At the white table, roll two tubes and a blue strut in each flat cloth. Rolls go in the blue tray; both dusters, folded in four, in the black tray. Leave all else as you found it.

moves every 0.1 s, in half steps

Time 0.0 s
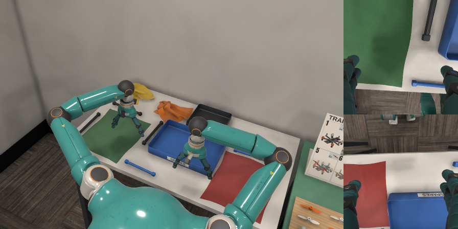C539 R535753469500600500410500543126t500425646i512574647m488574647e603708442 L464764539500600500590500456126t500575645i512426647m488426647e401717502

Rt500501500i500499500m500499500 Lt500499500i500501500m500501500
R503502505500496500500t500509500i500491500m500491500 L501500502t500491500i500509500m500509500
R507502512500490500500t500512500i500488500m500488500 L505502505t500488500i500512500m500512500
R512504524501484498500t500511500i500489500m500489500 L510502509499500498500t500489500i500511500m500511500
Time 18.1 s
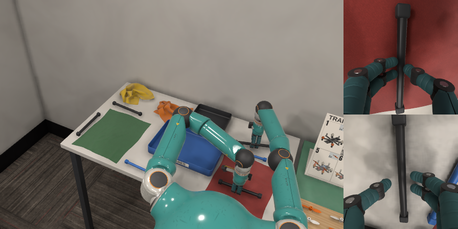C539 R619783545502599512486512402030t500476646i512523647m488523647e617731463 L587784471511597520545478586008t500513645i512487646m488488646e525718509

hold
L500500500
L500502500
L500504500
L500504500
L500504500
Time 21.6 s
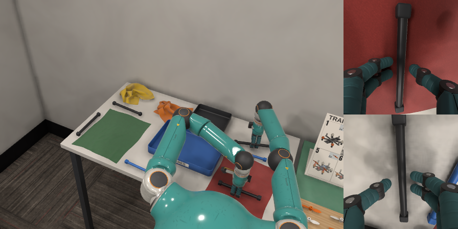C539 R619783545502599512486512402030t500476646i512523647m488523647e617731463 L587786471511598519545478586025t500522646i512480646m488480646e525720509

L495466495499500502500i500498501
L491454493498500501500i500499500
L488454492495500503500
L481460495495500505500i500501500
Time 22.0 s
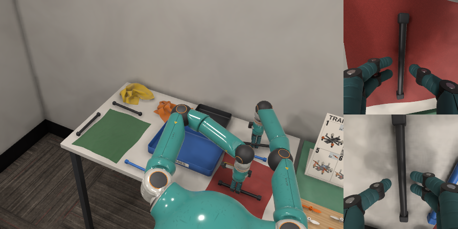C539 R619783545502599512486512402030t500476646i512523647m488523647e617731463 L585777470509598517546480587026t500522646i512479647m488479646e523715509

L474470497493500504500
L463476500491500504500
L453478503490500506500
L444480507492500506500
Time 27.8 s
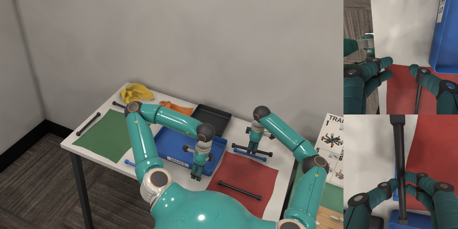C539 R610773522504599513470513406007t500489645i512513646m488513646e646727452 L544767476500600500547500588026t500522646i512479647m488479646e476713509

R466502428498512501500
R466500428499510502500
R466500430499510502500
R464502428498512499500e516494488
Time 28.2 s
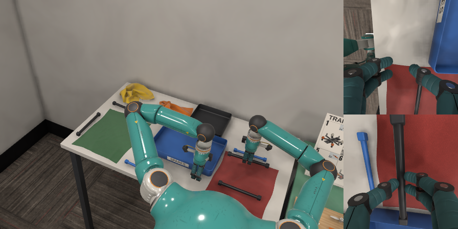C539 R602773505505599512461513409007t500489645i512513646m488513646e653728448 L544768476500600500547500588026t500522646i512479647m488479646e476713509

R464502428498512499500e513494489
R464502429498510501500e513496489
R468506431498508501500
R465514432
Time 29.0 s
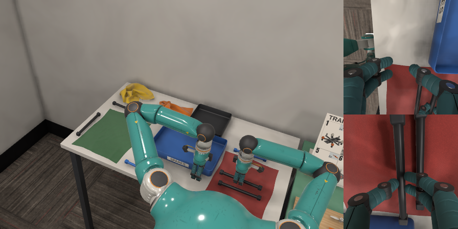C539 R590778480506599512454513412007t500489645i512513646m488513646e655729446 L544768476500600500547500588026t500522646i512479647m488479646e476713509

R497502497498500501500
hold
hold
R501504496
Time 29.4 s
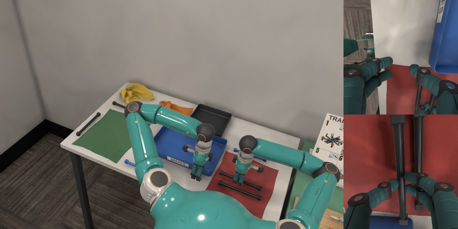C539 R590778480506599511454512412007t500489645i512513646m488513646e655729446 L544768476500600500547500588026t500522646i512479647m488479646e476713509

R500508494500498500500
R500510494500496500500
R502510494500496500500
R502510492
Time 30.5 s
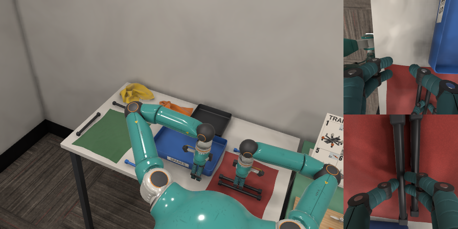C539 R590781478505599511456512411008t500488645i512513646m488513646e656731445 L544768476500600500547500588026t500522646i512479647m488479646e476713509

Rt500499500i500501500m500501500
Rt500498500i500502500m500502500
Rt500498500i500502500m500502500
hold
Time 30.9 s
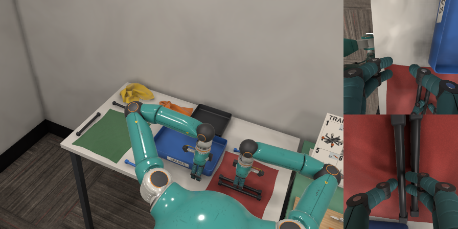C539 R590781478505599511456512411012t500486645i512515646m488515646e656731445 L544768476500600500547500588026t500522646i512479647m488479646e476713509

Rt500497500i500501500m500501500
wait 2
Rt500499500
hold
R500496500t500495500i500504500m500504500
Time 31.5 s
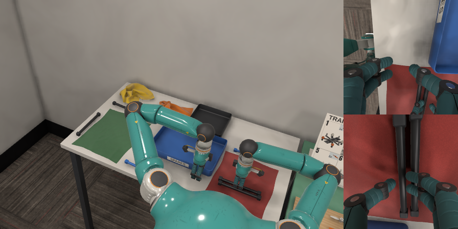C539 R590781478505599511456512411016t500483645i512516646m488516646e656731445 L544768476500600500547500588026t500522646i512479647m488479646e476713509

R500480500i500505500m500505500
R501464502498498501500
R507468512t500498500
R511478526495498503500
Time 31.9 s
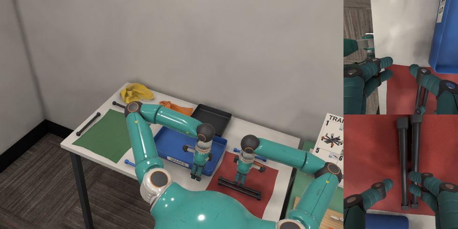C539 R590776479504599510457511410025t500479646i512521646m488521646e656729445 L544768476500600501547500588026t500522646i512479647m488479646e476713509

R520488547493498502500
R527492566493498502500
R533496580495498503500e487498511
R537496590496498501500e482494513
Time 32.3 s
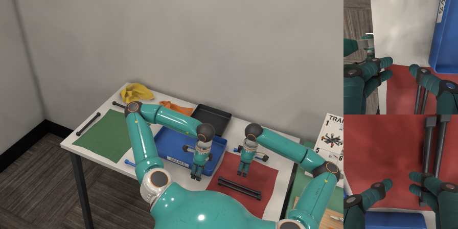C539 R596774492502600505458505409026t500478646i512521646m488521646e655728446 L544768476500600501547500588026t500522646i512479647m488479646e476713509

R540496594496498501500e471496521
R540496594496498501500e467496522
R536502587498498501500
R533506580498498501500
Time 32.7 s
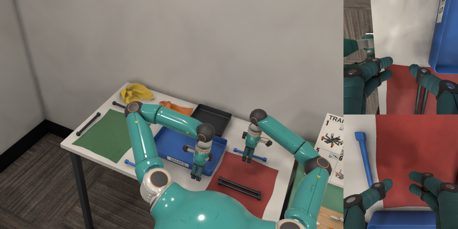C539 R604773511501600501459501409026t500478646i512521646m488521646e647728452 L544768476500600501547500588026t500522646i512479647m488479646e476713509

R529520573
R528536564
R521540550
R515532534
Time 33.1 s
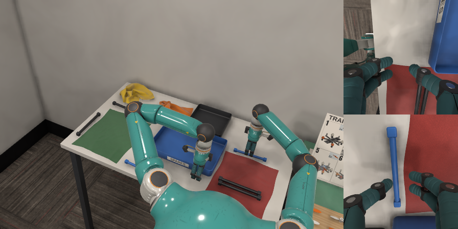C539 R610779525500600499460499408026t500478646i512521646m488521646e638730457 L544768476500600501547500588026t500522646i512479647m488479646e476713509

R507518519
hold
hold
R500500500
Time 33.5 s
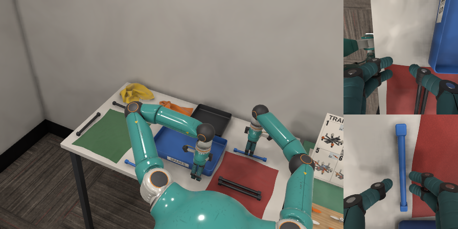C539 R611781527500600500460500408026t500478646i512521646m488521646e637731458 L544768476500600501547500588026t500522646i512479647m488479646e476713509

R500502500
R501506498
R501508498
R502510499
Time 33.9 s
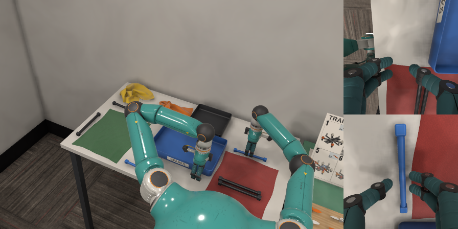C539 R611782527500600500460501408026t500478646i512521646m488521646e637732457 L544768476500600500547500588026t500522646i512479647m488479646e476713509

R502512499
R502512499
R501510498
R501508498
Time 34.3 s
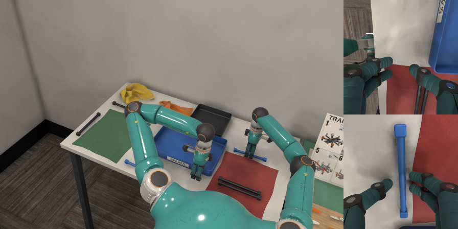C539 R611785527500600500460500408026t500478646i512521646m488521646e638733457 L544768476500600500547500588026t500522646i512479647m488479646e476713509

R500506500
R500504500
R500504500
R500504500
R500500500
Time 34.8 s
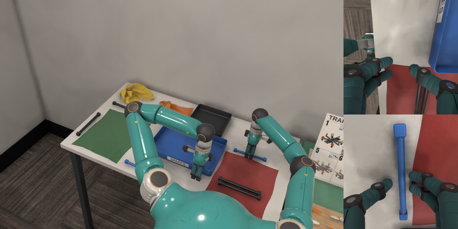C539 R611785527500600500460500408025t500478646i512521646m488521646e638734457 L544768476500600500547500588026t500522646i512479647m488479646e476713509

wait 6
R500498500
hold
hold
hold
Rt500505500i500496500m500496500
hold
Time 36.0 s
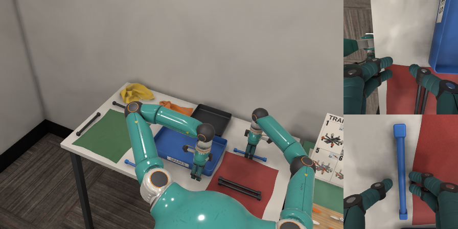C539 R611785527500600500460501408024t500479646i512520646m488520646e638734457 L544768476500600501547500588026t500522646i512479647m488479646e476713509

Rt500505500i500496500m500496500
Rt500505500i500496500m500496500
Rt500505500i500496500m500496500
Rt500505500i500496500m500496500
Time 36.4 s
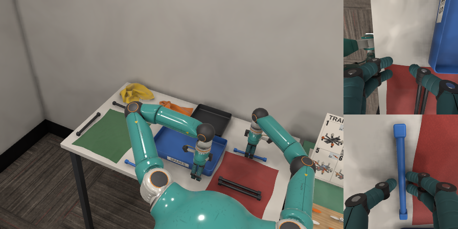C539 R611785527500600500460501408013t500486646i512515646m488515646e638734457 L544768476500600501547500588026t500522646i512479647m488479646e476713509

Rt500505500i500495500m500496500
Rt500505500i500495500m500495500
Rt500503498i500498499m500498499
Rt500507496i500495497m500495497
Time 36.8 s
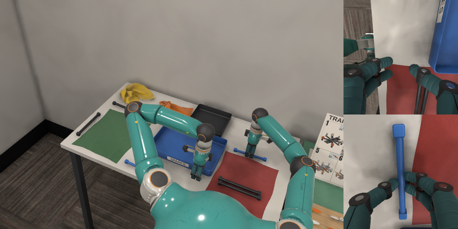C539 R611785527500600500460501408008t500488646i512513647m488513647e638734457 L544768476500600501547500588026t500522646i512479647m488479646e476713509

Rt500512494i500491496m500492496
Rt500513494m500491496
hold
hold
R498480499
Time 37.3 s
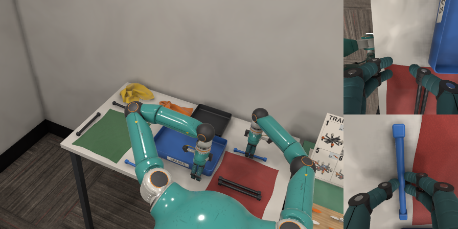C539 R611785527500600500460501408006t500489645i512513646m488513646e638734457 L544768476500600500547500588026t500522646i512479647m488479646e476713509

R497462495499502502500i500491497
R490450476
R482454455498502499500
R474464438500502500500
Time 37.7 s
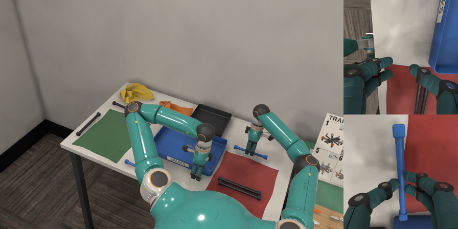C539 R609776522500600500459500409006t500489645i512513646m488513646e641730455 L544768476500600500547500588026t500522646i512479647m488479646e476713509

R469478427500504500500
R468490422e540498476
R466496422e533496478
R466498422
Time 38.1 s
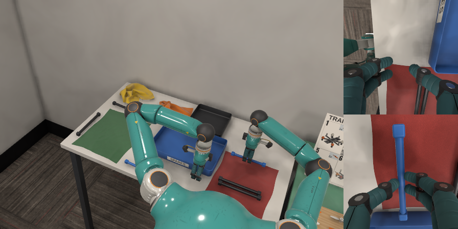C539 R602773505500600501457501410006t500489645i512513646m488513646e650729450 L544767476500600500547500588026t500522646i512479647m488479646e476713509

R466498422498502501500
R468500424
R468500424
R467504426
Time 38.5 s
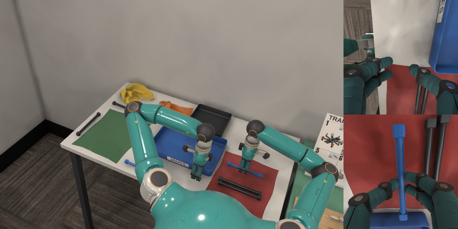C539 R595773489500600500457500410006t500489645i512513646m488513646e655730447 L544768476500600500547500588026t500522646i512479647m488479646e476713509

R468510431e510502493
R474516445e505500495
R482520462
R491514479
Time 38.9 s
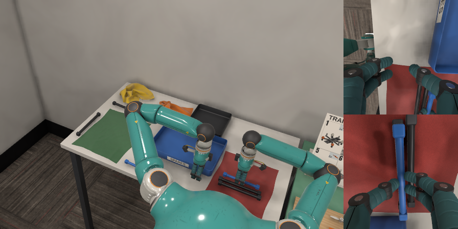C539 R590776477500600500456500410006t500489645i512513646m488513646e656731445 L544767476500600501547500588026t500522646i512479647m488479646e476712509

hold
hold
hold
Rt500511495i500490496m500491497
R499504502
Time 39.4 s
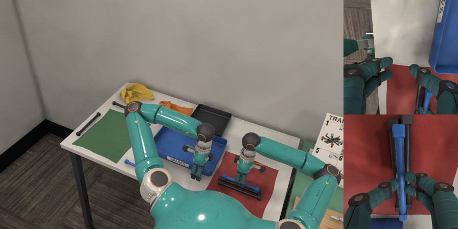C539 R589777476500600500457500410006t500489645i512513646m488513646e656731445 L544768476500600500547500588026t500522646i512479647m488479646e476713509

R500506500
R500506500
R500506500
R500506500
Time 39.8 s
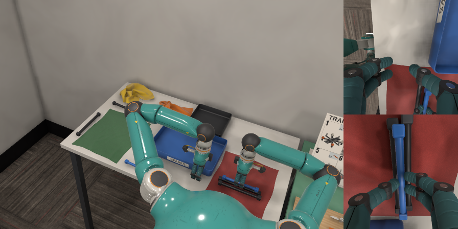C539 R589778476500600499457500410006t500489645i512513646m488513646e656732445 L544768476500600500547500588026t500522646i512479647m488479646e476712509

R500506500
R500506500
R498506499
R498506499
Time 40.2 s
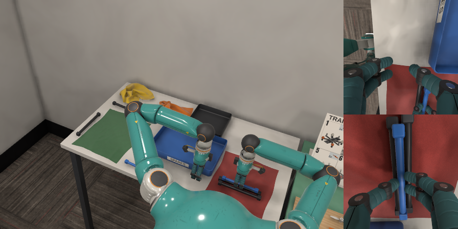C539 R589780476500600500457500410006t500489645i512513646m488513646e656733445 L544768476500600500547500588026t500522646i512479647m488479646e476712509

R500506500
R500506500
R500506500
R500506500
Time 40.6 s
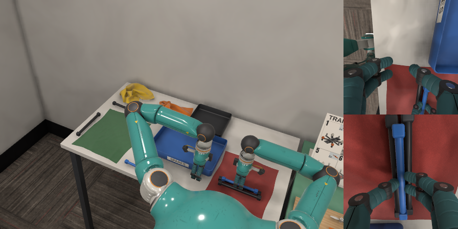C539 R589781476500600499457500410006t500489645i512513646m488513646e656734445 L544768476500600500547500588026t500522646i512479647m488479646e476713509

R500506500
R500506500
R500500500
hold
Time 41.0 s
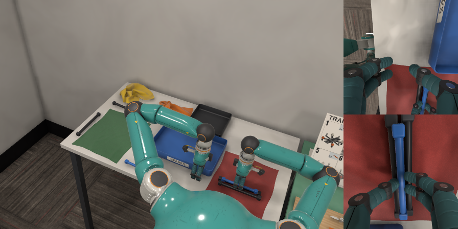C539 R589781476500600500457500410006t500489645i512512646m488513646e656734445 L544768476500600501547500588026t500522646i512479647m488479646e476712509

hold
R500500500
hold
hold
Rt500506497i500495498m500496498
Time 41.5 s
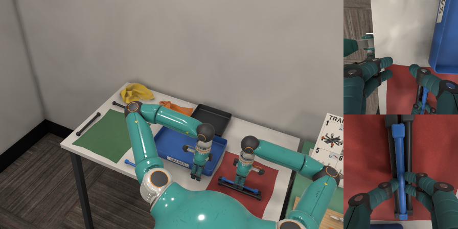C539 R589781476500600499457500410006t500489645i512512646m488513646e656734445 L544768476500600500547500588026t500522646i512479647m488479646e476713509

Rt500499500i500499500m500499500
Rt500499500i500502500m500502500
Rt500498500i500503500m500503500
Rt500497500i500504500m500504500
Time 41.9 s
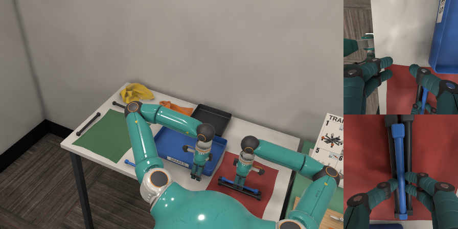C539 R589781476500600500457500410010t500487645i512514646m488515646e656734445 L544768476500600501547500588026t500522646i512479647m488479646e476713509

hold
Rt500496500i500501500m500501500
hold
hold
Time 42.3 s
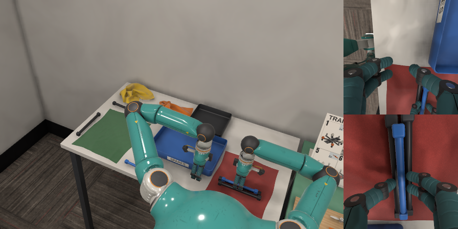C539 R589781476500600500457500410017t500483645i512517646m488517646e656734445 L544768476500600500547500588026t500522646i512479647m488479646e476713509

Rt500499500
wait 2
R501484498502502501500t500494500i500506500m500506500 L508502494t500502500i500498500m500498500
R503468497 L516506488
R504462493500504500500 L524510482m500498500
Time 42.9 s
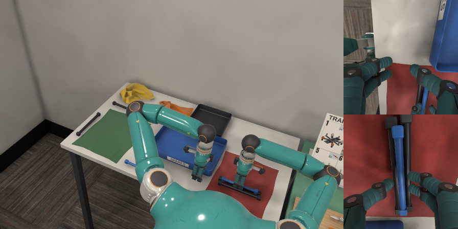C539 R589778476500600501456500410025t500478645i512520646m488520646e657732445 L545768475500600501547500588028t500523646i512478647m488478646e479713509

R506470485500504500500 L529512479500498500500
R511482470t500499500 L529516477
R516494452 L529518477498498499500
R518500438500502500500 L527520477
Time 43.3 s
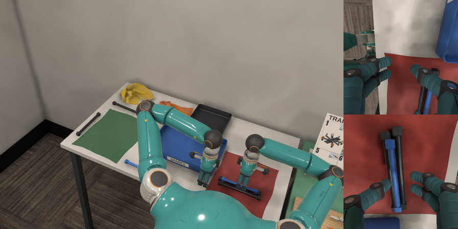C539 R591774469500600501454501411029t500476645i512523646m488523646e660730442 L551771470500600500546500589029t500524646i512477647m488477646e489714512

R518500430 L527522479
R515500432 L524524480
R512504437498502499500 L522526481
R507518446 L521530483
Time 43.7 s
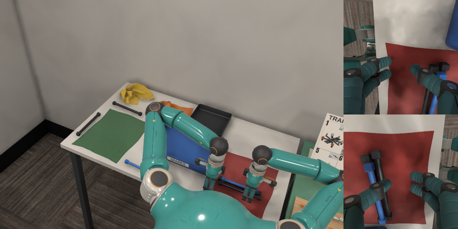C539 R595774455500600501453501412029t500476645i512523646m488523646e666729436 L557776466500600500546500589029t500524646i512477647m488477646e498717513

R502532455498502499500 L521532485
R502534465 L516526488
R501528475499502502500 L511520491
R499516487e502506494 L505510495
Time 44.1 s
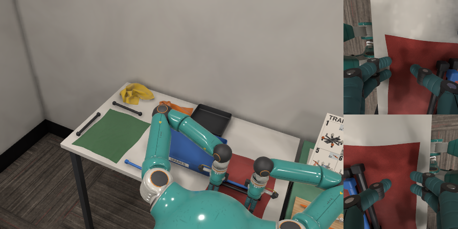C539 R595780447500600501452501412029t500476645i512523646m488523646e668733433 L560782463500600500546500589029t500524646i512477647m488477646e505720513

Re499496498
L500500500
hold
R500502500 L500502500
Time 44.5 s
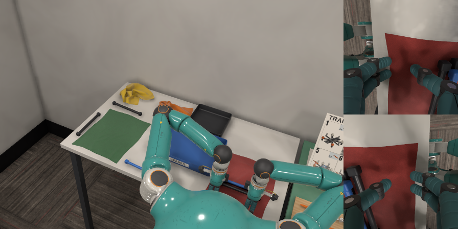C539 R595781446500600501452500413029t500476645i512523646m488523646e668732433 L560783463500600500546500589029t500524646i512477647m488477646e505720513

R500510500 L500508500
R500518500 L500516500
R500520500 L500520500
R500518500 L500520500
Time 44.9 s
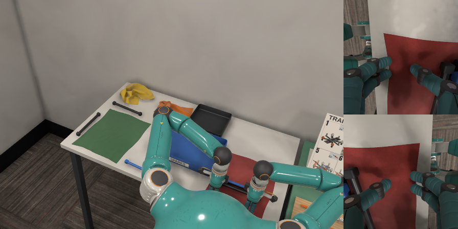C539 R595784446499600501451500413029t500476645i512523646m488523646e668735433 L560785463500600500546500589029t500524646i512477647m488477646e505722514

R498514499 L499514502
R500508500 L500508500
R500506500 L500506500
R500506500 Li500499500
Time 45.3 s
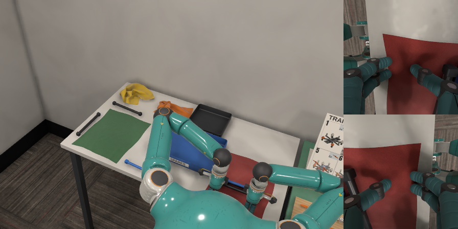C539 R595786446499600501451500413029t500476645i512522646m488523646e668736433 L560787463500600500546500589029t500524646i512478646m488478646e506723514

hold
Ri500501501m500501501
Lm500499501
R500504500 L499504502i500498501
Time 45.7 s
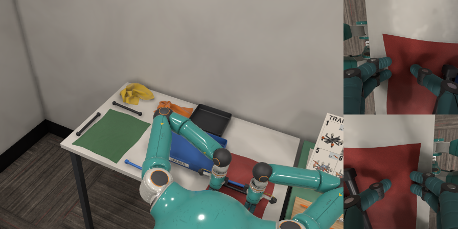C539 R595786446499600501452500413029t500476645i512522646m488522646e668736433 L560787463500600500546500589029t500524645i512478646m488478646e506723514

hold
Ri500502501 Lm500499501
hold
hold
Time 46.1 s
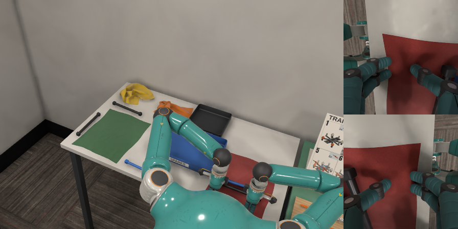C539 R595786446499600500452500413029t500476645i512522646m488522646e668736433 L560787463500600500546500589030t500524646i512477646m488477646e505723514

R501504502t500502500i500499500m500499500 Lt500498499i500501500m500501500
Rt500506498i500496499m500495499 L501504502t500494498i500504499m500505499
R503504505t500513496i500490497m500490497 L501504504t500488496i500509497m500509497
R503504505t500519492i500485495m500485495 L502504507t500482493i500514495m500514495
